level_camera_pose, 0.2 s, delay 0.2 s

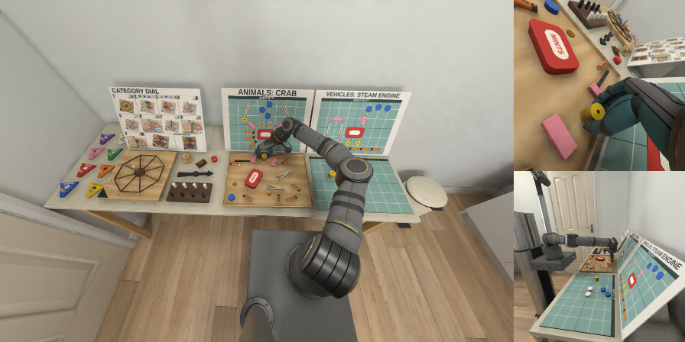R 38 671 536, 0 100 0, -100 0 2, 27, tips 13 20 105, 18 60 106, 3 60 105. Base. Camera 699, 0 83 56, 100 0 0
R509668384500600500400500502027t500500500i500500500m500500500 B500500500

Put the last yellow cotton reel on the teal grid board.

R509668384500600500400500502008t500501499i500498500m500492500
